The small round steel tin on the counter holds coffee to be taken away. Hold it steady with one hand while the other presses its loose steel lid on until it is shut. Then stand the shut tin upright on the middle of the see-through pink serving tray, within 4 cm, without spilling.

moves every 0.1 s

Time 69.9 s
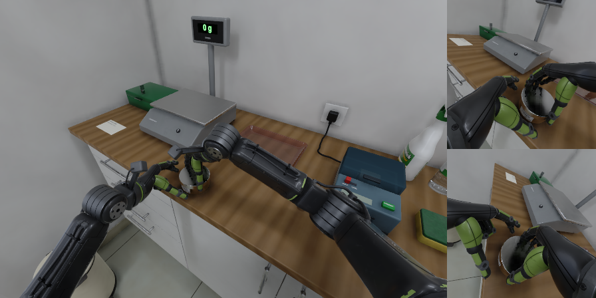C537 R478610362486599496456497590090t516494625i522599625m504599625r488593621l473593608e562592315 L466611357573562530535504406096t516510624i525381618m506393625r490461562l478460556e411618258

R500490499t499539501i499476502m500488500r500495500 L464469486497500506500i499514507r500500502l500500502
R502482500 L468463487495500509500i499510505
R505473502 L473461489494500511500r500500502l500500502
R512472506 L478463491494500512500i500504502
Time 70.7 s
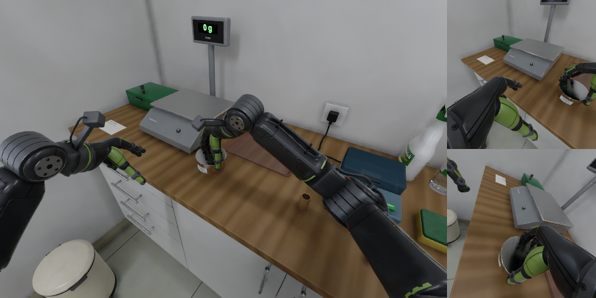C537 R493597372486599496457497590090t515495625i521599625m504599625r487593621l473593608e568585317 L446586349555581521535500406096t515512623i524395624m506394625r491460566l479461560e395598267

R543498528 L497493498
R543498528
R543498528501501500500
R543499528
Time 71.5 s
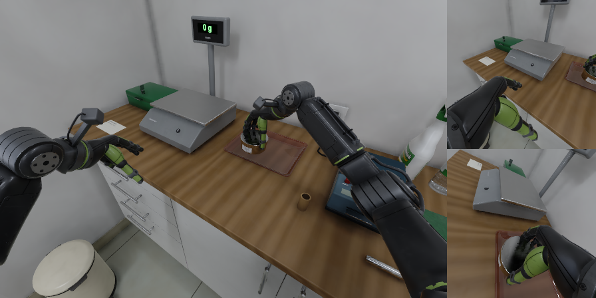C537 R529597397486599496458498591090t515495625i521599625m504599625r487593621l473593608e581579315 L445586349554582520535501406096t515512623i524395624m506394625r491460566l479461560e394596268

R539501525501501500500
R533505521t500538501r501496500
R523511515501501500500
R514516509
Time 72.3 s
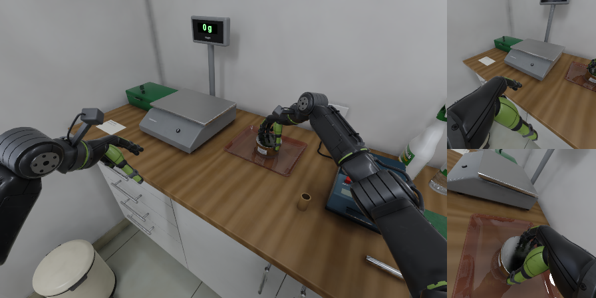C537 R543608407485599497459497591090t515495625i521599625m504599625r487594621l473593608e580578315 L445586349554582520535501406096t515512623i524395624m506394625r491460566l479461560e394596268

hold
hold
hold
Rt499524503i499484502m500492500r501497500l500501500
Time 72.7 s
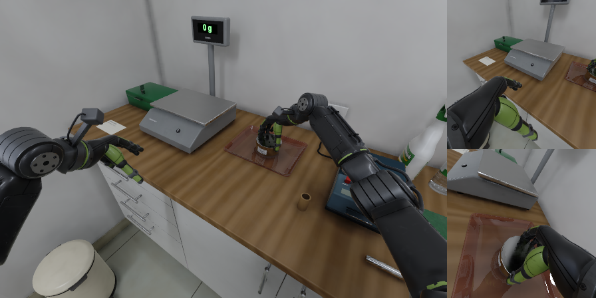C537 R543608407485599497459497591090t515495625i521599625m504599625r487594621l473593608e580578316 L445586349554582520535501406096t515512623i524395624m506394625r491460566l479461560e394596268

Rt500506501i500496501m500498500r500499500
Rt500499500i500502500m500501500r500502500
R500499498500500500500t500498499i500504500m500504500r500504500l500503499
Rt500495499i500507499m500507500r500509500l500507497
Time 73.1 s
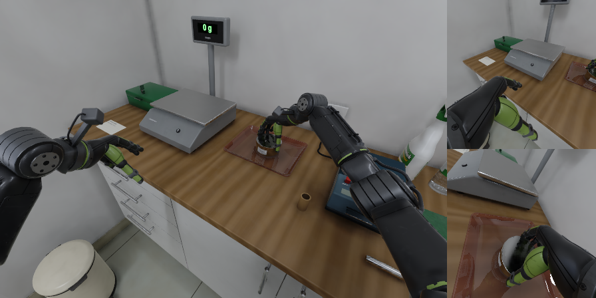C537 R543609407486599496459497591096t515491624i522604625m504603625r487597621l473596607e580578316 L445586349554582520535501406096t515512623i524395624m506394625r491460566l479461560e394596268

R500497499t500485492i500513493m500514495r500518496l500516490
R500491499t500489495i500509495m500510496r500516496e501493502
R499482498t500495497
R500471495i500501499l499506496
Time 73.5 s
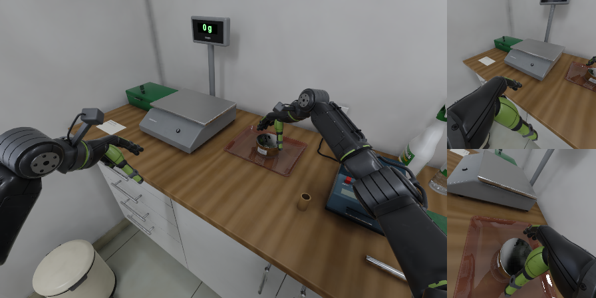C537 R543604407486599497460497591096t515480619i522614620m504614621r487614618l473608600e581576316 L445586349554582520535501406096t515512623i524395624m506394625r491460566l479461560e394596268

R500464491501500500500t502500500l499503498
R501464481505500500500t500500499l499503497
R502468470510500500500l499501499
R503473461513500501500
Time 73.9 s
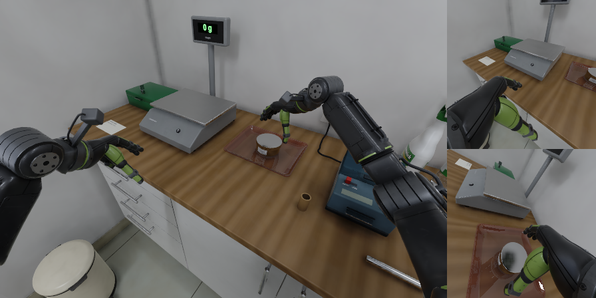C537 R544590398486599507460488591096t515481619i522614619m504614621r487615618l472611597e589576312 L445586349554582520535500406096t515512623i524395624m506394625r491460566l479461560e394596268

R503474457514500502500
R503476458513500501500
R501479462511499501500
R500482468509499501500
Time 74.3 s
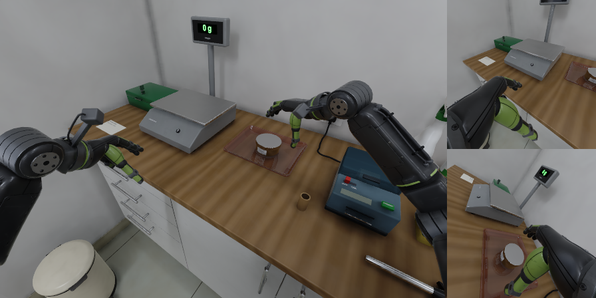C537 R545581382484595525460470587096t515480619i522614619m504614621r487615618l472611597e604580300 L445586349554582520535501406096t515512623i524395624m506394625r491460566l479461560e394596268

R500485474508499501500
R501488480506500501500e515496486
R501491485504500500500
R500494491503500500500
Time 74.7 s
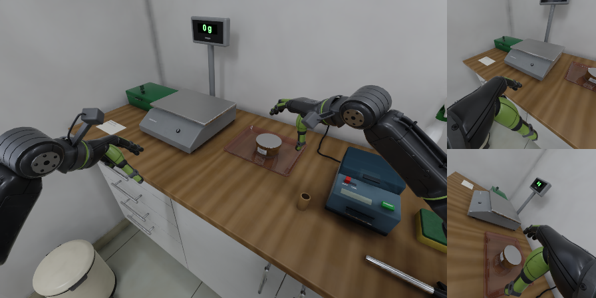C537 R545577375484593533460463584096t515480619i522614619m504614621r487615618l472611597e611579294 L445586349554582520535501406096t515512623i524395624m506394625r491460566l479461560e394596268

R499497496
hold
hold
hold
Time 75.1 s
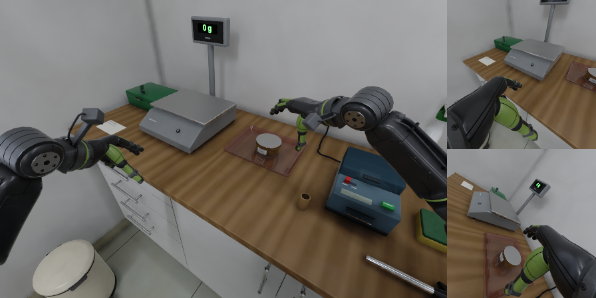C537 R545576375483593534460462584096t515480619i522614619m504614621r487615618l472611597e612579293 L445586349554582520535501406096t515512623i524395624m506394625r491460566l479461560e394596268

hold
hold
hold
hold
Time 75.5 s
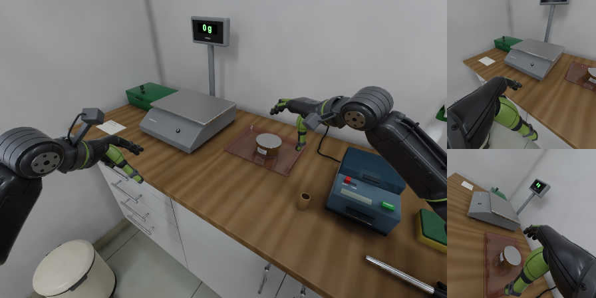C537 R545576375483593534460462584096t515480619i522614619m504614621r487615618l472611597e612579293 L445586349554582520535501406096t515512623i524395624m506394625r491460566l479461560e394596268

hold
hold
hold
hold
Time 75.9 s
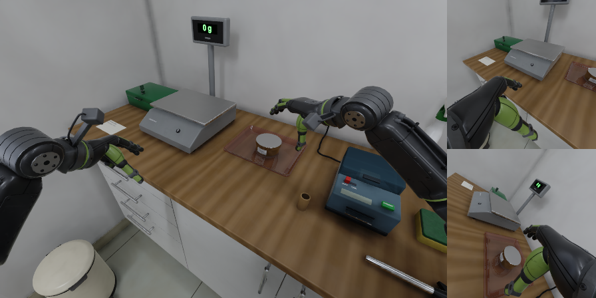C537 R545576375483593534460462584096t515480619i522614619m504614621r487615618l472611597e612579293 L445586349554582520535501406096t515512623i524395624m506394625r491460566l479461560e394596268

hold
hold
hold
hold
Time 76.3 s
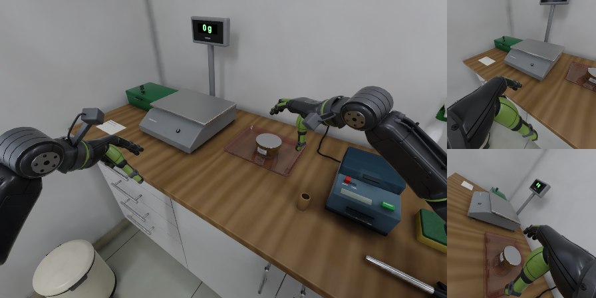C537 R545576375483593534460462584096t515480619i522614619m504614621r487615618l472611597e612579293 L445586349554582520535501406096t515512623i524395624m506394625r491460566l479461560e394596268

done
